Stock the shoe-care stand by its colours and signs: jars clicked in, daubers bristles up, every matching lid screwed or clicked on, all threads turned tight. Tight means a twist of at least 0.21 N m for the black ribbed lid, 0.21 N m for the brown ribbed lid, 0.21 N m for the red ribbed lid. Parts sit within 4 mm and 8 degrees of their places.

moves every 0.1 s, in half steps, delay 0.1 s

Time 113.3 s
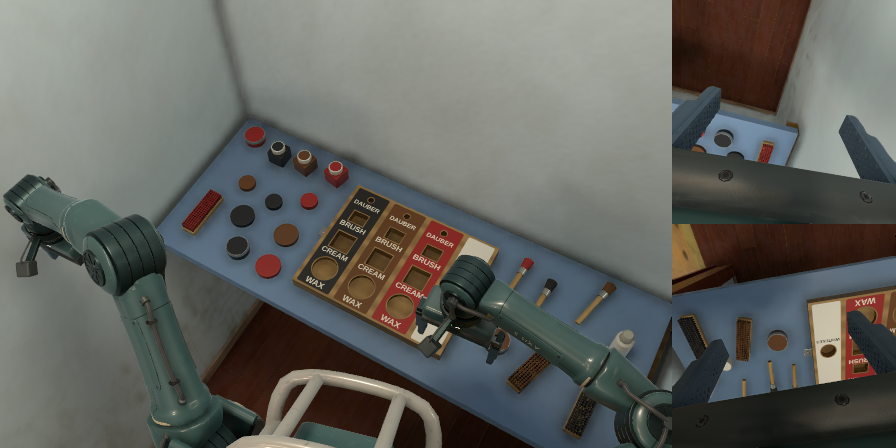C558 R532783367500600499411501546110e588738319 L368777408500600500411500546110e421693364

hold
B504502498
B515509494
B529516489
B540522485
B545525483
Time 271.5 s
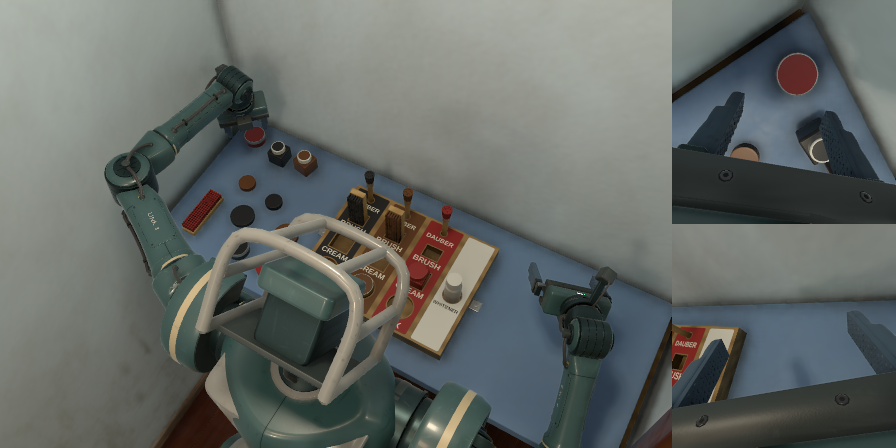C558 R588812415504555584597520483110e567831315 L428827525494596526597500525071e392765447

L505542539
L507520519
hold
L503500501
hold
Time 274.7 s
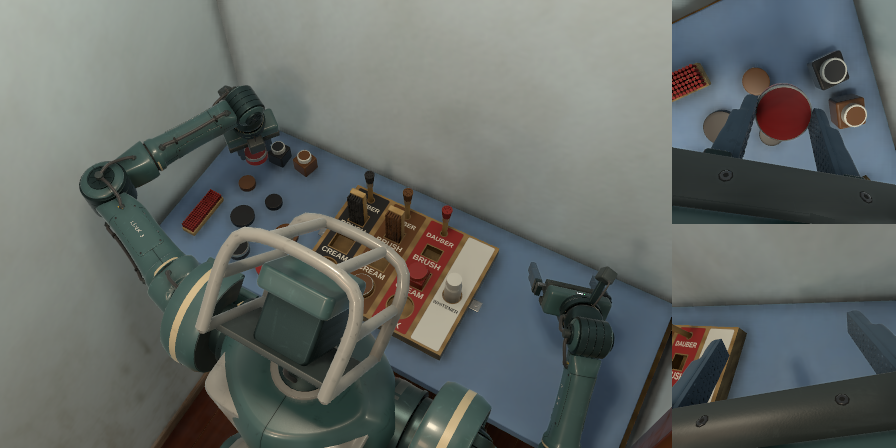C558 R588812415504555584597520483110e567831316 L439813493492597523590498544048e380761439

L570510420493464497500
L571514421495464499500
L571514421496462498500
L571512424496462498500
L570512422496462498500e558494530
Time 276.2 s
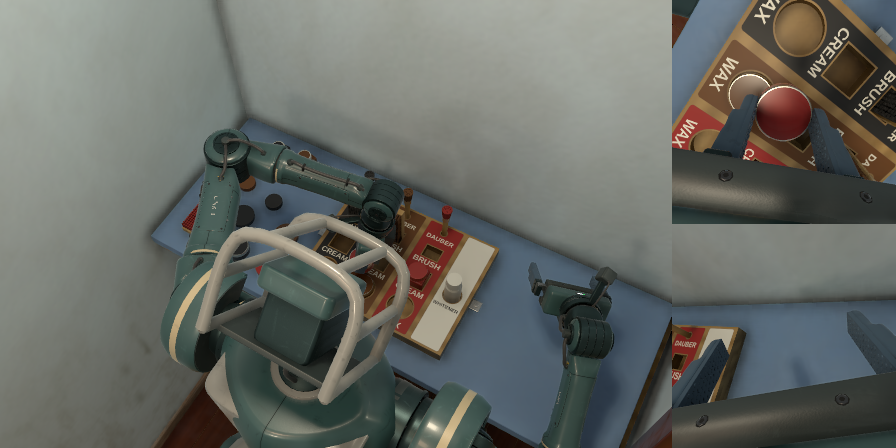C558 R588812416504555584597520483110e567831316 L496823427476597499504502600048e439764455

L569518425500462504500
L562522429502466503500
L547528446501474502500
L528530469500484500500
L512520488
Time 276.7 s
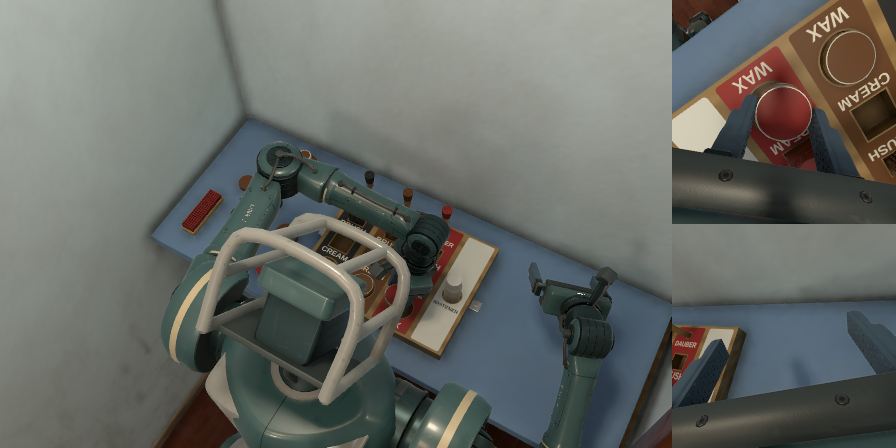C558 R588812415504555584597520483110e567831316 L510829412474596493477501597048e457768451

L503506498500498500500
hold
hold
L500510500
L499520498
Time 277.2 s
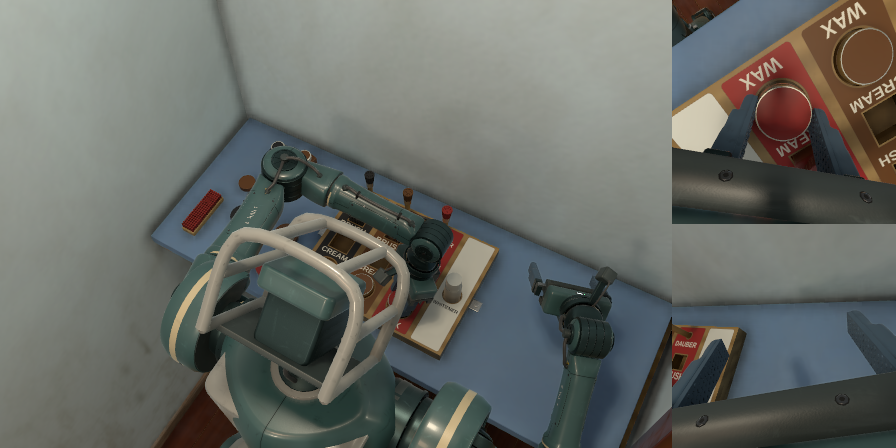C558 R588812415504555584597520483110e567831316 L511832411474596492475501597048e459770450

L499520498
L500514500
hold
hold
hold
L500504500500500500517
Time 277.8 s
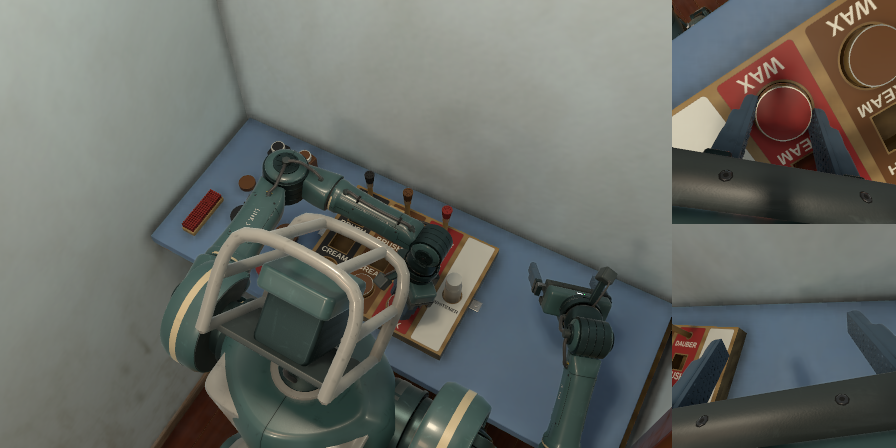C558 R588812415504555584597520483110e567831316 L511835410474596492476501597048e459772449

hold
hold
hold
hold
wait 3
L498482501
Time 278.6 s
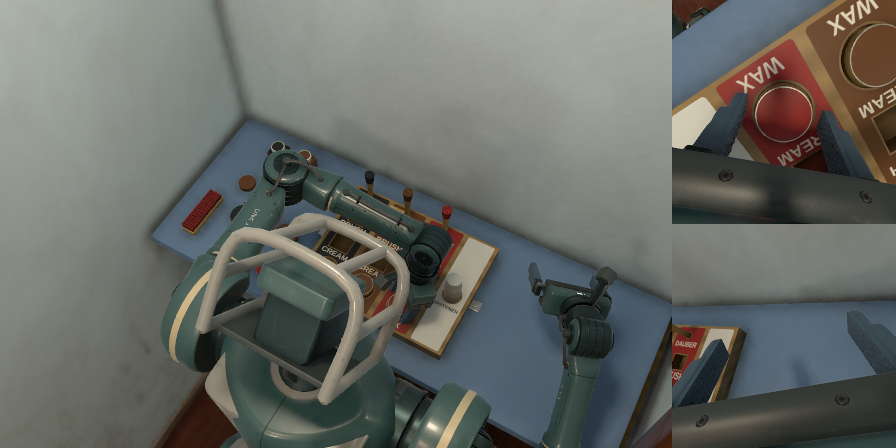C558 R588812415504555584597520483110e567831316 L511835410474596492476501597065e459772449

L491466505500500500511e488474507
L466464514501498497500
L440472525503494493500
L422482533505492492500
L412492537505490492500
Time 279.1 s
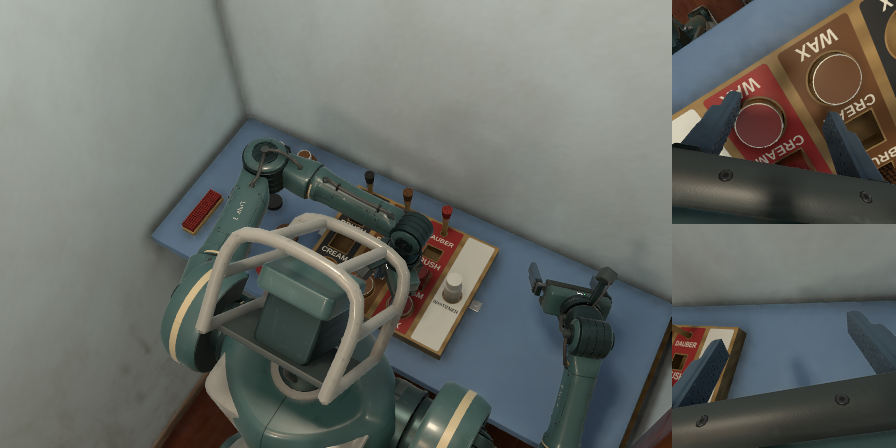C558 R588812416504555584597520483110e567831316 L499827416478597494472500596076e445767454

L410498536504490491500
L408500537504490491500
L408500537505490492500
L408500537505490492500e375492480
L408500537504490491500e369492465
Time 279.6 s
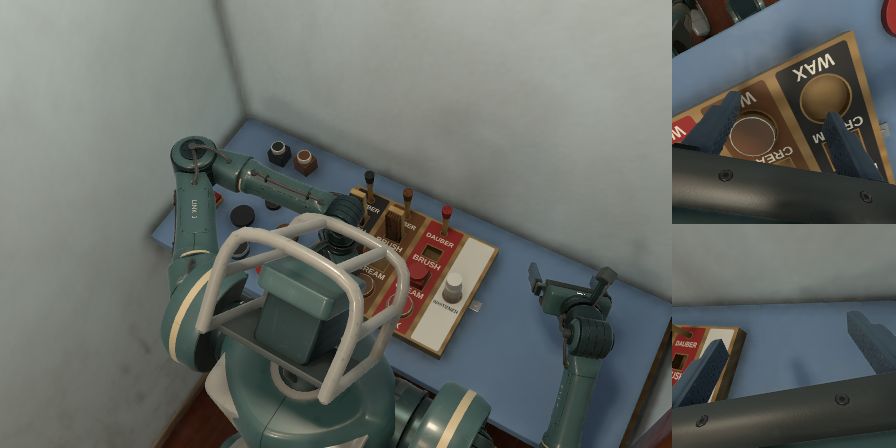C558 R588812415504555584597520483110e567831315 L474827426488599496463499593076e410766454

L409500539504490491500e368494452
L409502539504490491500
L410506536502490492500
L411518535502492492500
L419530533503492493500
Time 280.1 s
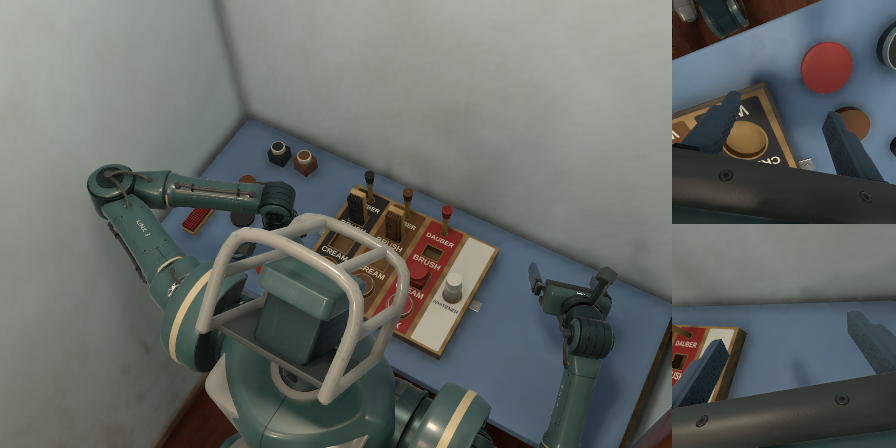C558 R588812415504555584597520483110e567831316 L449829437498600498455501589076e375766435

L446536523502494496500
L474536511501496497500
L491522505
L498506501
L500500500
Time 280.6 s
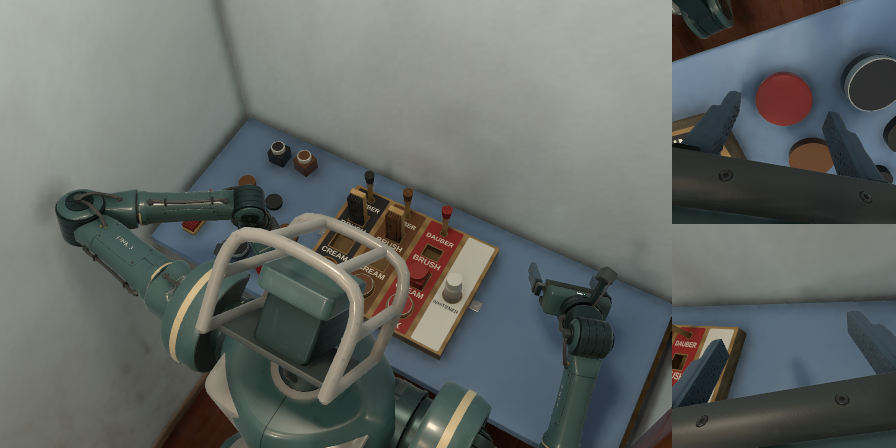C558 R588812415504555584597520483110e567831316 L441836440501600499452501587076e368767427

hold
L500502500
L500514500
L500528500
L501530502
L500526500
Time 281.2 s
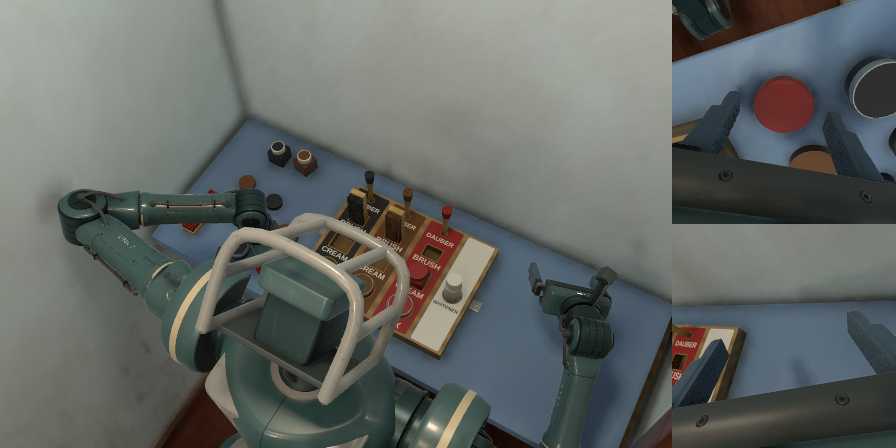C558 R588812415504555584597520483110e567831316 L441841440500600499452501587076e369768428

L500514500
L500504500
hold
L500500500502500499467
hold
hold
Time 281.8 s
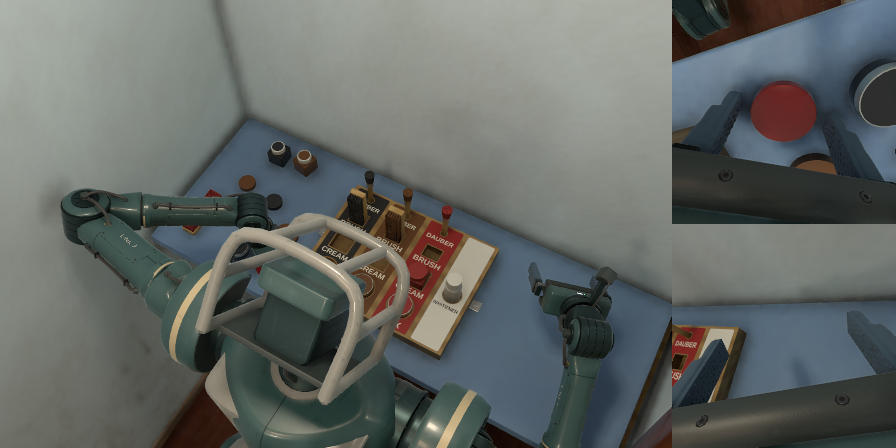C558 R588812415504555584597520483110e567831316 L441843440501600500452501587069e369768428

hold
hold
hold
hold
hold
L505480497
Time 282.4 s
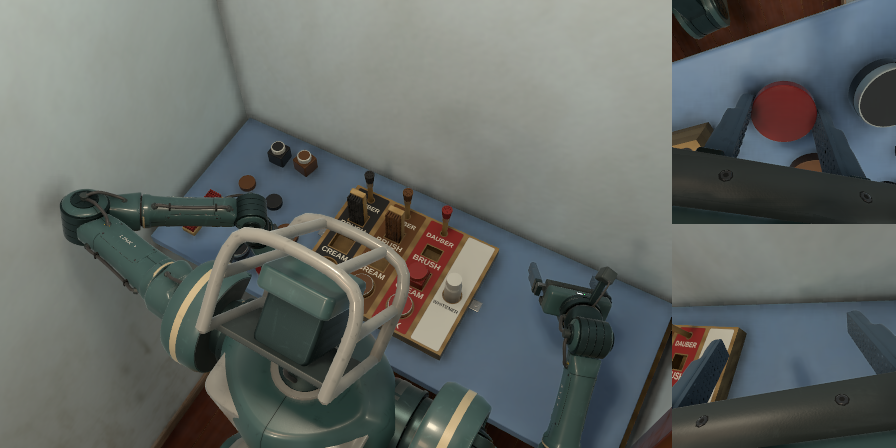C558 R588812415504555584597520483110e567831316 L441843440501600500452501587055e369768428

L515460493
L540452485501496502500
L564454475498492501500
L581464467498492501500e573494570
L588474463500490500500e591490573
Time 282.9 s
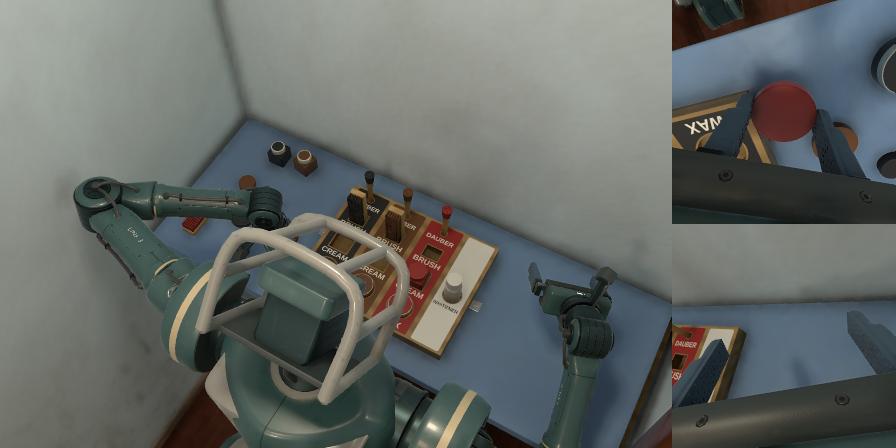C558 R588812415504555584597520483110e567831316 L454831435500600500448500585055e379767439

L588482463500490500500
L590486464499490498500
L590488464499490498500
L589488462500490500500
L591486461500490500500
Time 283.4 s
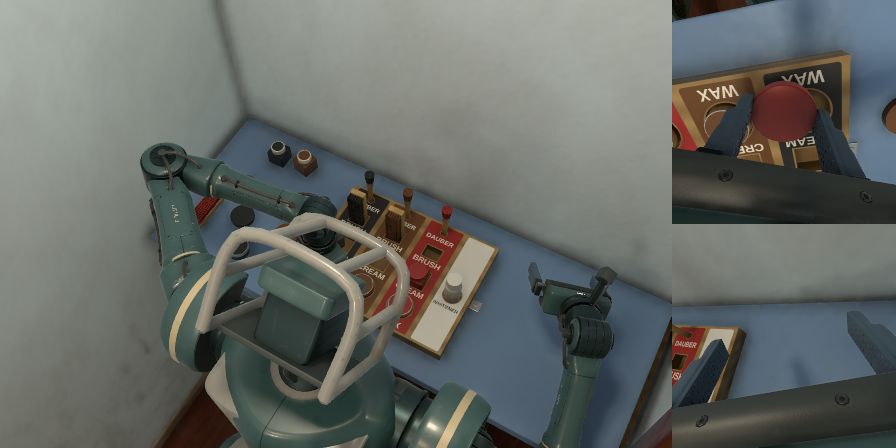C558 R588812416504555584597520483110e567831315 L479827424499600500440500580055e410766454

L592488463499490498500e615492516
L590490464501492497500
L588494463502492499500
L586504464500490500500
L579518468499492498500
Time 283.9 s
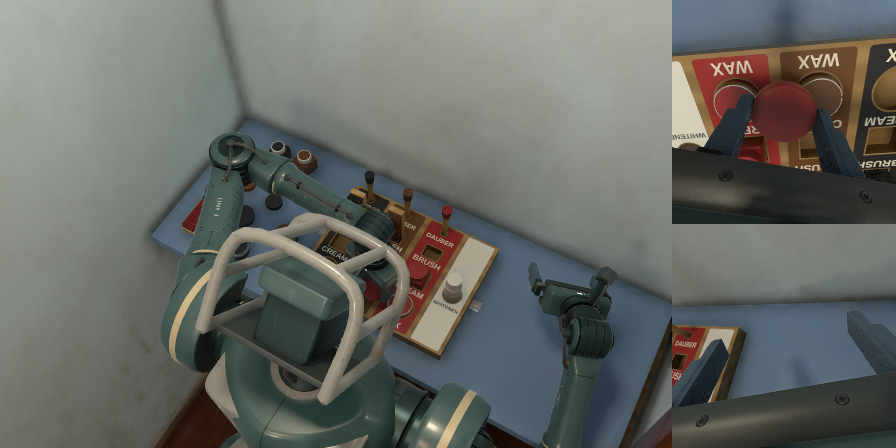C558 R588812415504555584597520483110e567831316 L504825414499600500433499574055e441766455

L553528479501494497500
L524532490
L508522498
hold
L500500500
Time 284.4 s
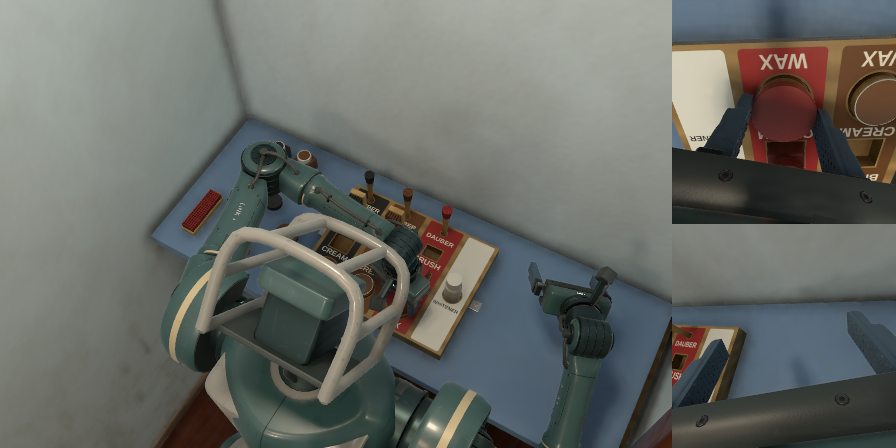C558 R588812415504555584597520483110e567831316 L511831411500600500431500572055e449770453

hold
L500500500
L500510500
L500518500
L500518500
L500512500
L500506500
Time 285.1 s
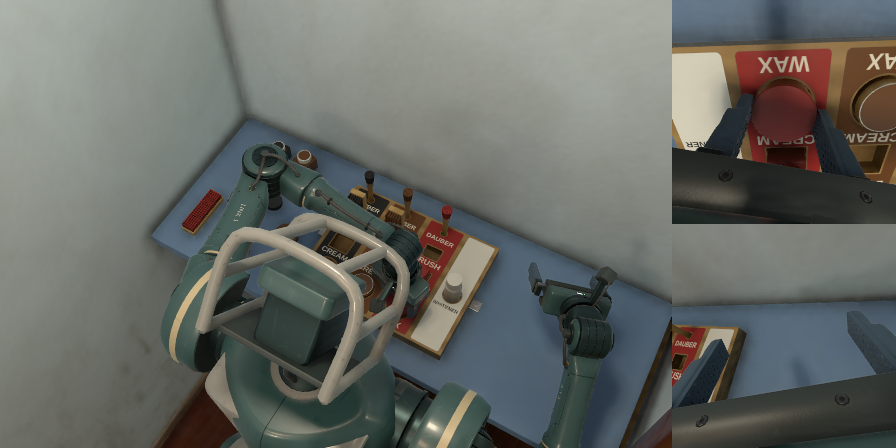C558 R588812415504555584597520483110e567831315 L511834410500600500431500572055e449772453

hold
hold
L500502500498500501510
L500502500498500501509
hold
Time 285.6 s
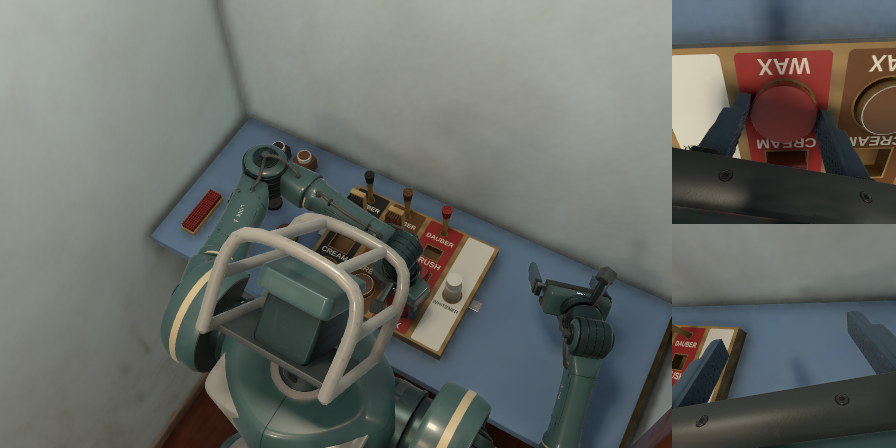C558 R588812415504555584597520483110e567831315 L511835410500600499431500572064e449772453

hold
L500494500
L498482501
L500480500
L501490502
L503498501e501488502
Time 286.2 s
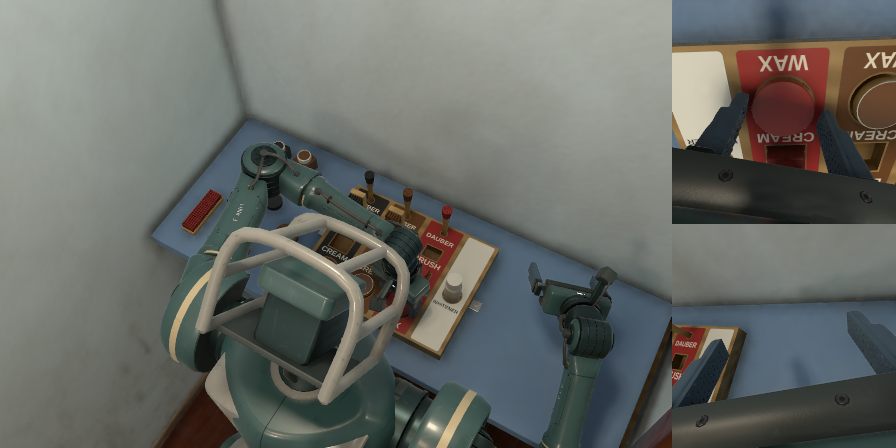C558 R588812415504555584597520483110e567831315 L511832410500600499431500572064e449771453

Le500492500
Re499496498
L500500500
L500500500500500500473
hold
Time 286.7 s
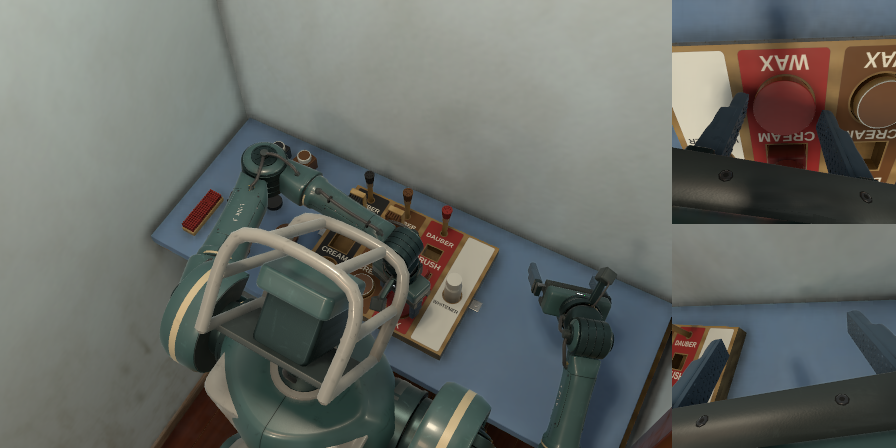C558 R588813416504555584597520483110e567831316 L512832411500600499431500572064e449770453

hold
hold
hold
hold
L498504501
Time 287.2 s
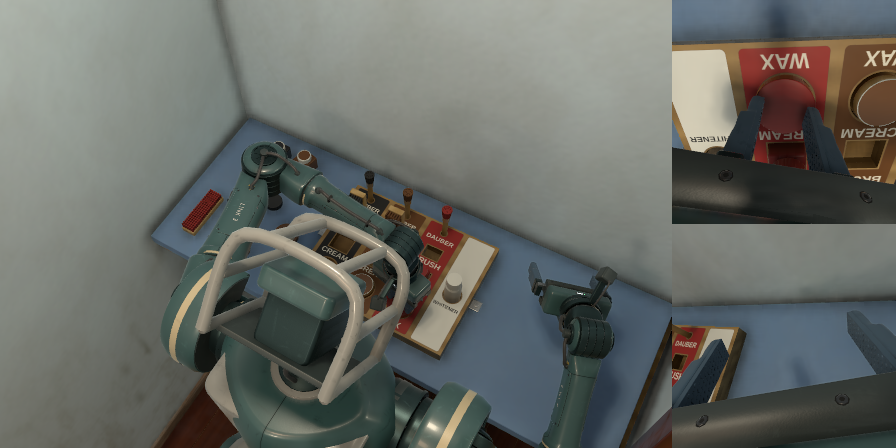C558 R588812415504555584597520483110e567831315 L512831411500600499431500572037e449770453

L498508501
L500510500
hold
hold
L500514500
L500524500
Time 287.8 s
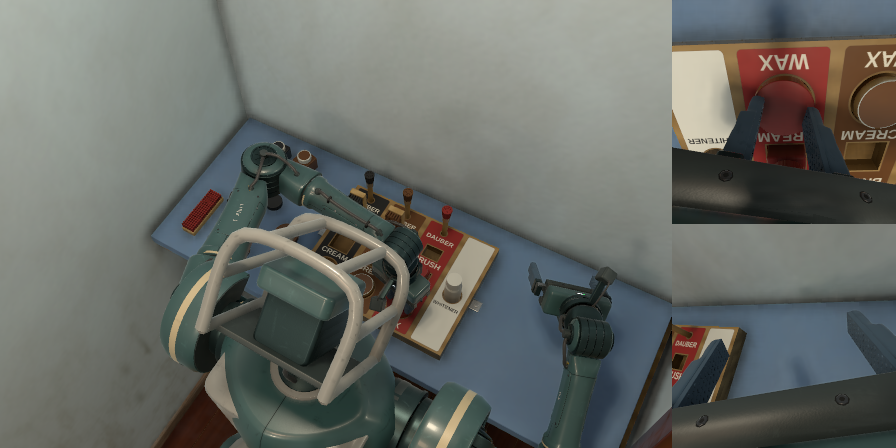C558 R588812415504555584597520483110e567831315 L511832411500600499431501572037e449771453

L500532500
L500538500
L500540500
L500536500
L501502502500500500500
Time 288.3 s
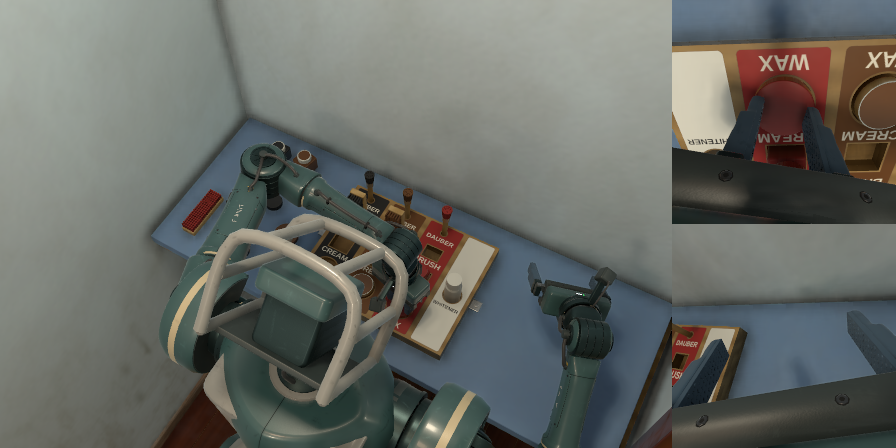C558 R588812415504554584597519483110e567831315 L511833411501600500431501572037e449771453

hold
hold
hold
hold
hold
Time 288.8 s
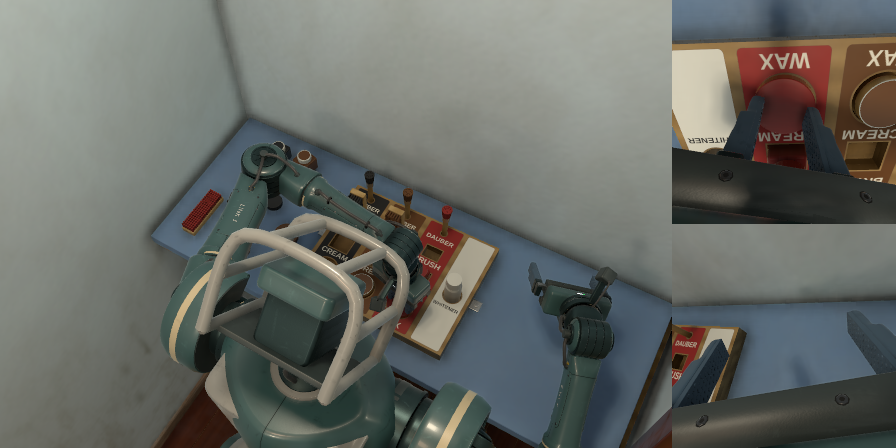C558 R588812415504555584597520483110e567831316 L512833411501600500431501572037e449771453

L499504498
hold
L499506498499500503500
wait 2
L493488507500500500500
L481472519500500500525
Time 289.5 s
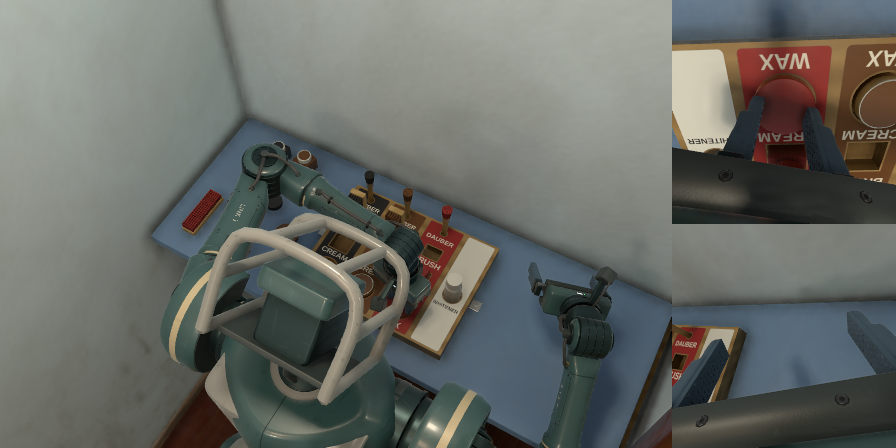C558 R588812415504555584597520483110e567831315 L511832411500600499431500572037e448771453

L464466545
L446474568500498500500
L435484582
L433488586
L432492584e402486497
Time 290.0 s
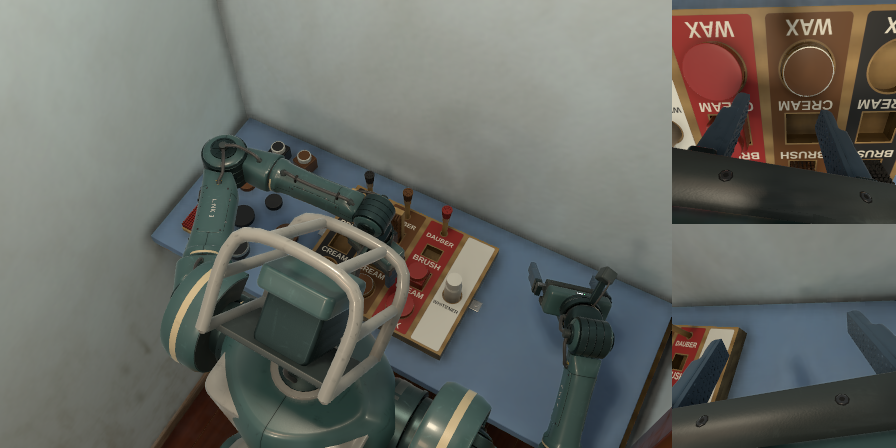C558 R588812416504555584597520483110e567831315 L498826427500600499430501571062e431768456

L432494584500498500500
R500502500 L434494584
L434494584501498502500
L433494586
L430494585500498500500
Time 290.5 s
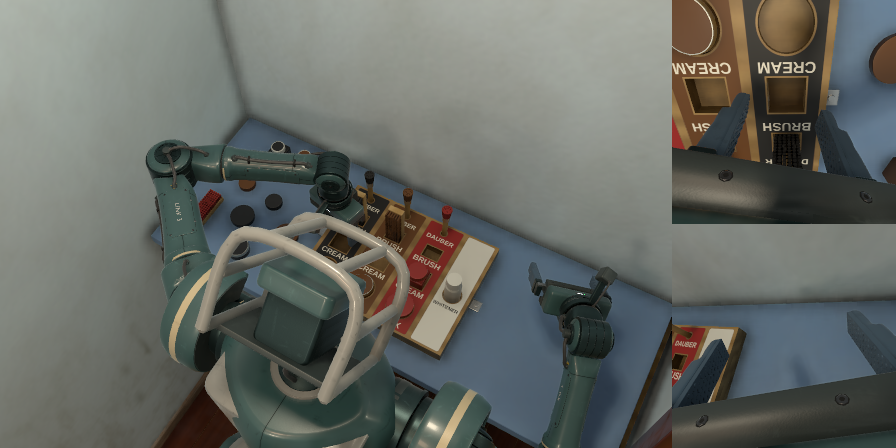C558 R588813415504555584597520483110e567831315 L478824453500600499429501570062e402765452

L432496584
L433496586
L436494588501498502500e468492486
L442496589e483494492
L455500595e500498500
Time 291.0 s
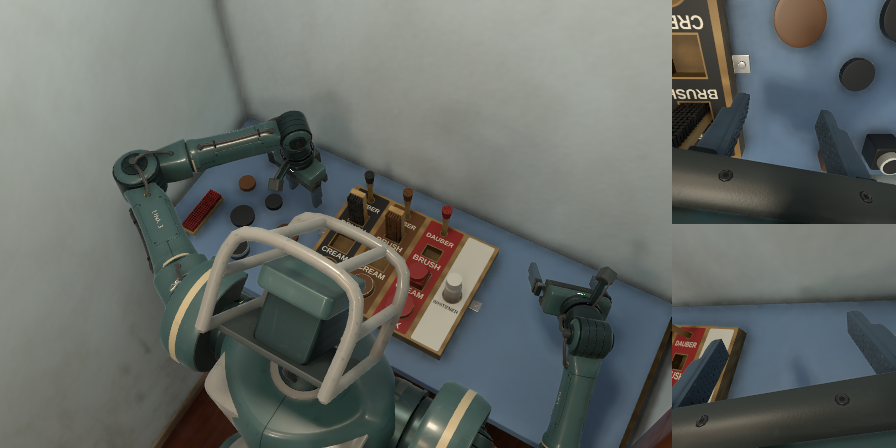C558 R588813415504555584597520483110e567831315 L460822478501600499428501569062e391765447

L470506600e522500513
L494512602
L513516598501498502500
L522516575
L524512551
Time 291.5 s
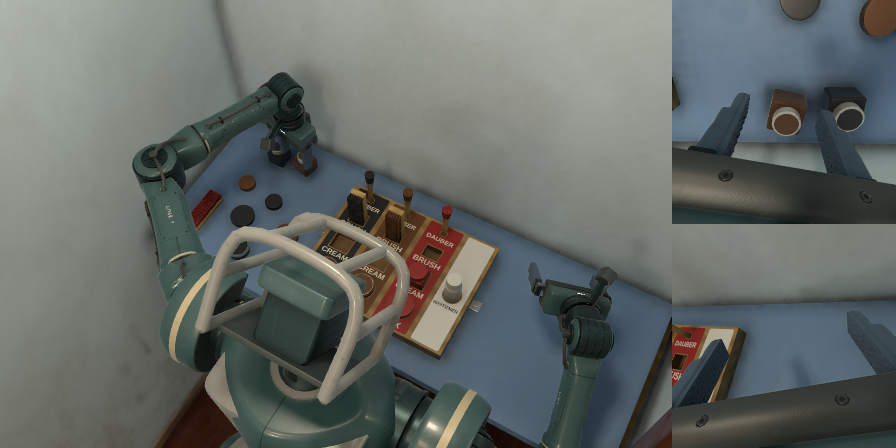C558 R588813416504555584597520483110e567831315 L459825504500600499427501569062e404766452

L517508525
hold
L503500501
hold
L500502500
L500512500499502498500
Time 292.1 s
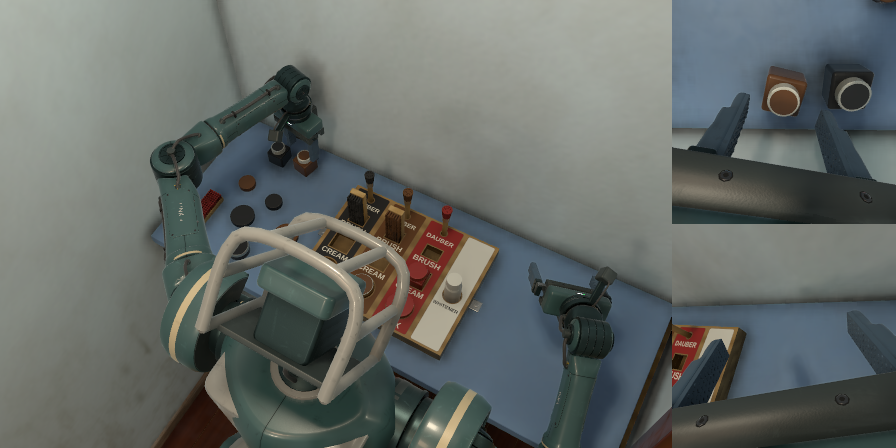C558 R588812415504555584597520483110e567831315 L461826507500600500427500569062e408767453

L500524500
L501536502502502499500
L500542500
L500536500
L500526500
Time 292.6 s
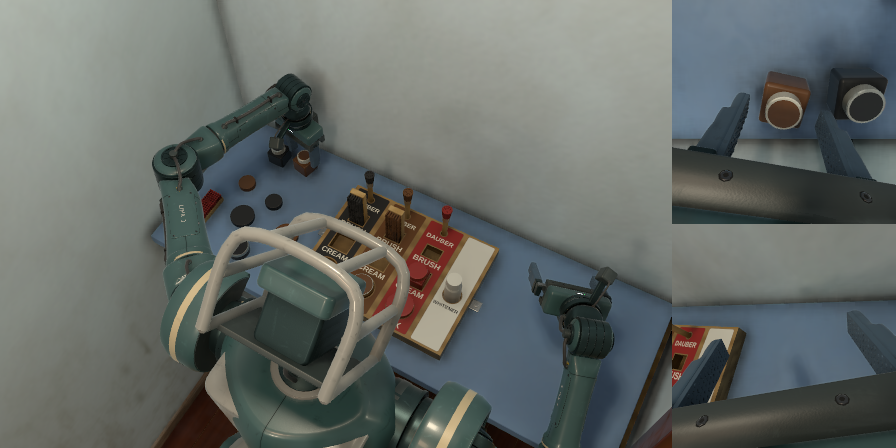C558 R588813415504555584597520483110e567831315 L461835507501600500428501570062e408771453

L500512500
hold
hold
L500500500500500500467
hold
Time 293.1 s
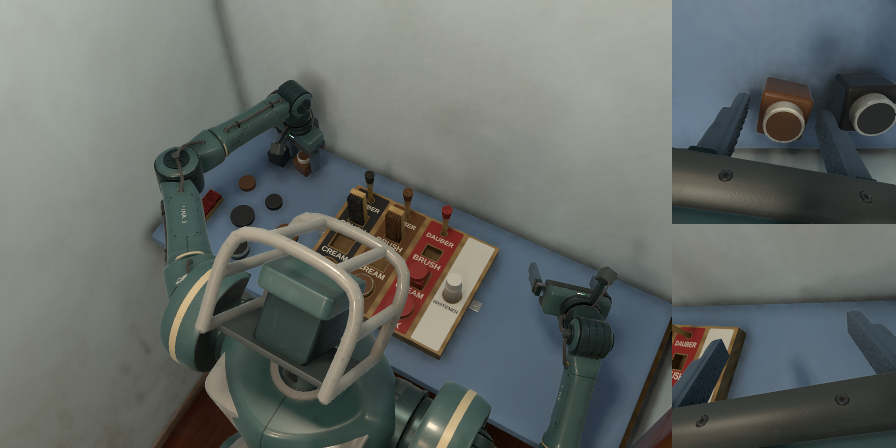C558 R588813415504555584597520483110e567831315 L461837507501600500428501570057e408771453

hold
hold
hold
hold
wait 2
L500476500e498484501
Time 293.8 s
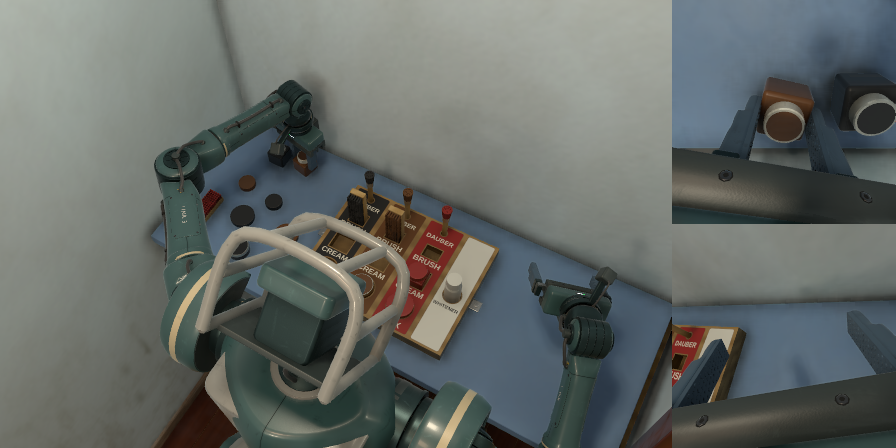C558 R588813415504555584597520483110e567831315 L461837507501600500428501570041e408771453

L502448499e496474500
L503420493e494466501
L510404485500498500500
L519402470
L529412452498496501500
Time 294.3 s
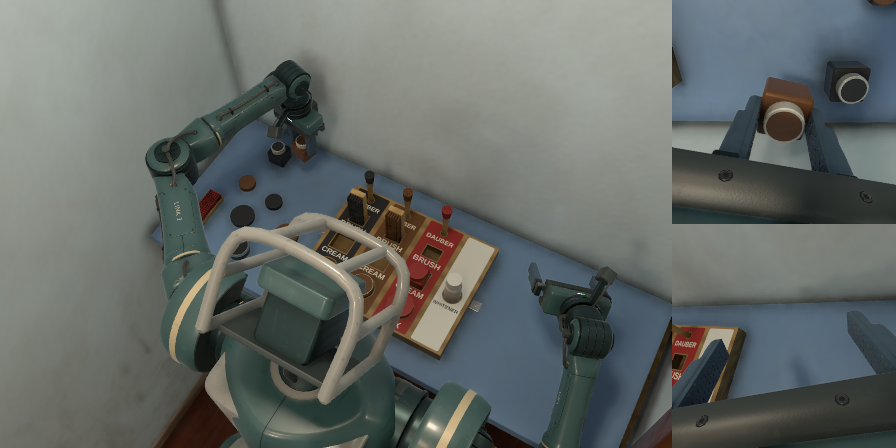C558 R588813416504555584597520483110e567831315 L463816503501600500428500569041e406762453

L539430437498494501500
L548446424500492500500
L552462417500492500500e504480500
L554472411497492499500e510480501
L555476410497492499500
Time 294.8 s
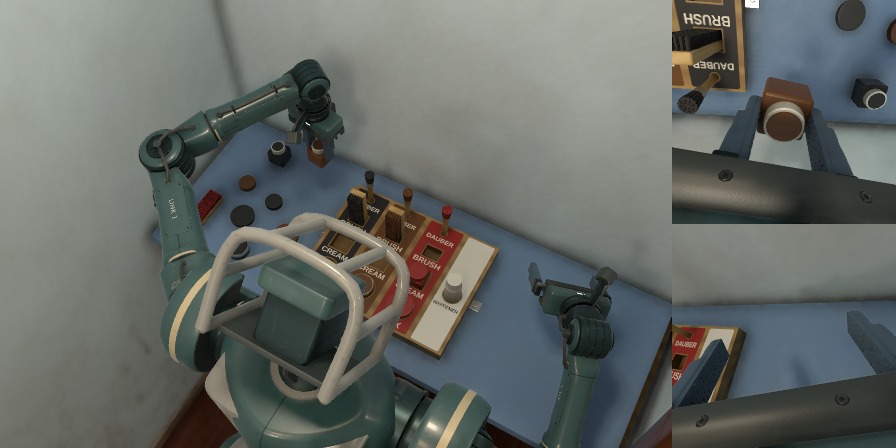C558 R588812415504555584597520483110e567831315 L476802482500600500423500564041e407757453

L555478410500490500500
L555478410500490500500
L555478410499492498500
L555480410499492498500e545480505
L555490410500492500500e550482505
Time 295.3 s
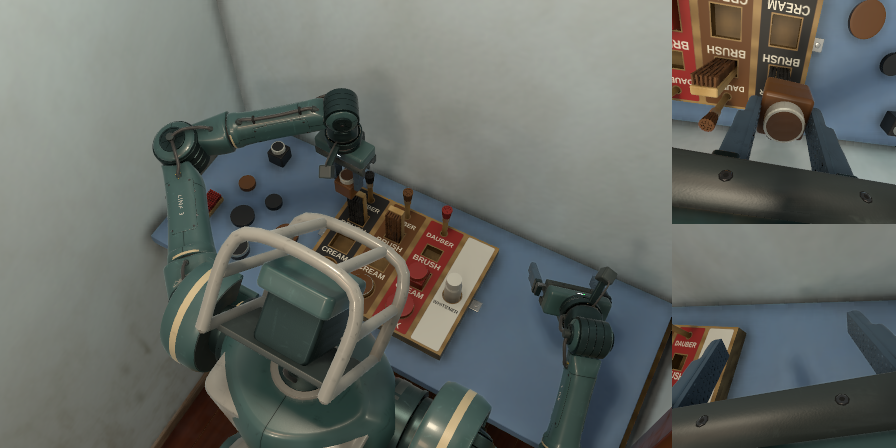C558 R588813416504555584597520483110e567831315 L491796457500600500418500557041e416753454

L554514416498492501500e553494505
L548540424497492499500e550506505
L532570445499494498500
L520592467
L510602485
